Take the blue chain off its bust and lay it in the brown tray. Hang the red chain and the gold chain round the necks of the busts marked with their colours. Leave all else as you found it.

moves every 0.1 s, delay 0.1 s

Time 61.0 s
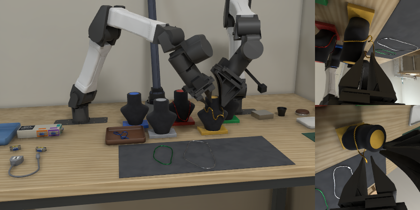C516 R543569503562579504577439518015 L550574503438578493514503401015

hold
hold
hold
hold
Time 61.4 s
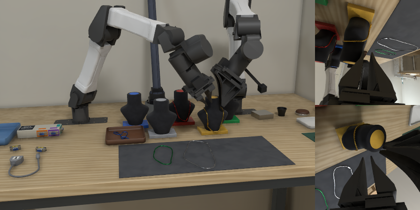C516 R543569503562579504577439518015 L550574503438578493514503401015

hold
hold
hold
hold
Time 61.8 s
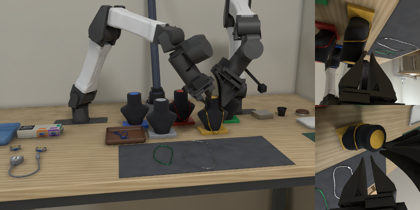C516 R543569503562579504577439518015 L550574503438578494514503401015

hold
hold
hold
hold
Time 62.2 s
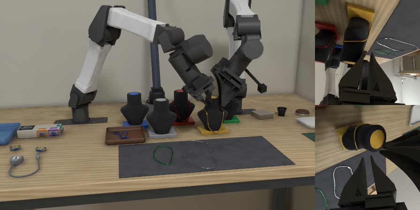C516 R543569503562579504577439518015 L550574503438578494514503401015

hold
hold
hold
hold
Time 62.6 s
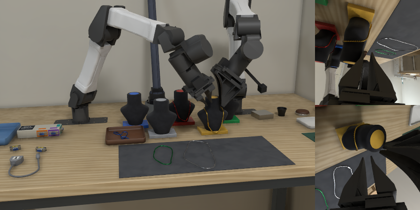C516 R543569503562579504577439518015 L550574503438578494514503401015

R496490500501499500500 L502491500500500500500
R490474500499500500540 L506477499499499500540
R480460498495500503540 L514463501499495496540
R469450495489501506540 L522456502498489490540
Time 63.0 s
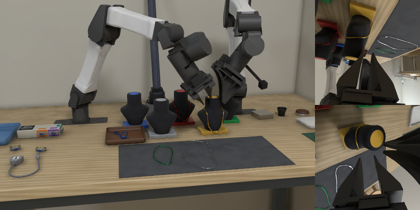C516 R541566503560580505578441518039 L551570503438579493515503401030

R458444494483500511525 L529455507498481482534
R451447496480499515500 L533460509498474477500
R454458496481499515500 L537464511498469475500
R463471499485498513500 L537467511496467475500
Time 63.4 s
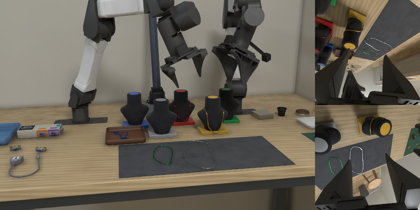C516 R523548502541590486589464529075 L565554505469592476545492411075

R478482501491498508500 L532471510495471479500
R490489501 L524478507494478485500
R496492500 L514485505496487492500
hold
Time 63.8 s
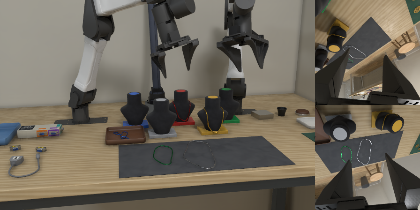C516 R518545502534592481591473532075 L574547507497594466566476429075

hold
hold
hold
hold
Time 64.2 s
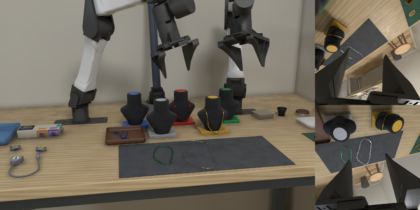C516 R518545502534592481591472532075 L575546508499594466567476430075

hold
hold
hold
hold
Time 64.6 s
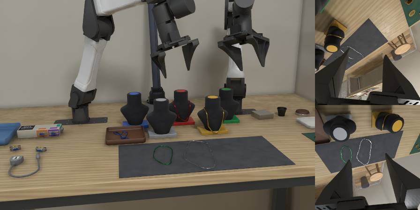C516 R518545502534592481591472532075 L575546508499594466567476430075

hold
hold
hold
hold
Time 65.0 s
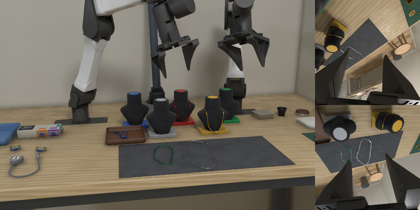C516 R518545502534592481591472532075 L575546508499594466567476430075

hold
hold
hold
hold
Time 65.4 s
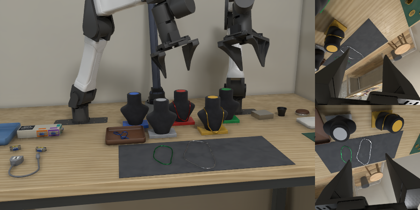C516 R518545502535592481591472532075 L575546508499594466567476430075

done
